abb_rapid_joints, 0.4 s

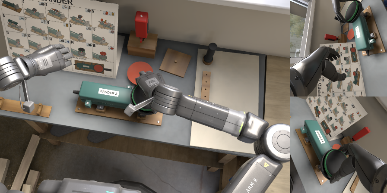R joints 97 36 -90 115 64 -67 53, 463 -38 135, -1 -1 -100, 85 53 -1, 96, tips 11 -13 122, 22 100 125, 4 101 125, -13 97 122, -28 93 107. L joints 136 68 -122 120 85 -46 -14, 485 259 222, 44 25 -86, -49 87 0, 63, tips 15 -8 124, 21 -86 126, 4 -86 126, -12 -86 121, -28 -88 109. Torso joints 257. Base. Camera 72 -94 1143, 36 5 -93, 16 -99 0
T_ROB_R: MoveAbsJ [97.0,35.9,-90.1,115.3,64.3,-66.8,53.3], vmax, fine, tool0;
T_ROB_R: g_MoveTo 96.0;
T_ROB_R: Set_thumb [11.1,-13.2,122.3];
T_ROB_R: Set_index [22.2,99.9,124.9];
T_ROB_R: Set_middle [4.4,101.3,125.2];
T_ROB_R: Set_ring [-12.9,97.0,122.0];
T_ROB_R: Set_little [-27.8,93.4,107.4];
T_ROB_L: MoveAbsJ [135.9,67.5,-122.3,120.2,85.0,-46.4,-13.8], vmax, fine, tool0;
T_ROB_L: g_MoveTo 63.0;
T_ROB_L: Set_thumb [15.0,-7.7,124.4];
T_ROB_L: Set_index [21.4,-85.5,125.8];
T_ROB_L: Set_middle [3.7,-85.7,125.6];
T_ROB_L: Set_ring [-12.5,-86.1,121.2];
T_ROB_L: Set_little [-27.5,-87.9,109.1];
Set_torso [256.6];
Set_base [0.0,0.0,0.0];

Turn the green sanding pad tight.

T_ROB_R: MoveAbsJ [97.0,33.8,-90.3,116.5,59.3,-73.4,66.4], vmax, fine, tool0;
T_ROB_R: g_MoveTo 82.5;
T_ROB_R: Set_thumb [29.5,31.0,126.0];
T_ROB_R: Set_index [19.0,77.4,126.9];
T_ROB_R: Set_middle [3.1,88.1,125.3];
T_ROB_R: Set_ring [-12.5,92.8,122.5];
T_ROB_R: Set_little [-27.8,93.5,107.4];
T_ROB_L: MoveAbsJ [135.9,67.4,-122.3,120.2,85.0,-46.4,-13.7], vmax, fine, tool0;
T_ROB_L: g_MoveTo 63.4;
T_ROB_L: Set_thumb [15.3,-7.2,124.4];
T_ROB_L: Set_middle [3.7,-86.2,125.6];
T_ROB_L: Set_ring [-12.6,-86.3,121.2];
T_ROB_L: Set_little [-27.5,-87.8,109.1];
Set_base [-0.1,0.1,0.0];
